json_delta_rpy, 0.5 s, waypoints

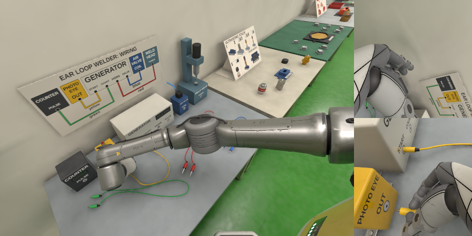R 731 121 39, 66 29 -70, -2 -92 -40, 1, tips 17 36 122, 19 58 124, 7 49 67, -11 46 60. L 534 385 475, 62 -77 -14, -66 -61 44, 104, tips 9 10 133, 25 -112 135, 6 -113 135, -11 -113 131. Base. Camera 248 144 704, 54 -45 -71, -70 -71 -7

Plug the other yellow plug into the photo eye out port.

{"right": {"position": {"x": 19.1, "y": -3.1, "z": 0.0}, "rotation": {"roll": 0.0, "pitch": 1.6, "yaw": -0.7}, "grip": 0.00, "thumb": {"thumb_x": 0.0, "thumb_y": 7.0, "thumb_z": -2.0}, "index": {"index_x": 1.0, "index_y": -6.0, "index_z": -3.0}, "middle": {"middle_x": -0.1, "middle_y": -0.8, "middle_z": 0.7}, "ring": {"ring_x": 0.0, "ring_y": 0.0, "ring_z": -0.1}}, "left": {"position": {"x": 0.1, "y": 0.5, "z": -0.3}, "rotation": {"roll": 0.0, "pitch": -0.1, "yaw": 0.0}}}
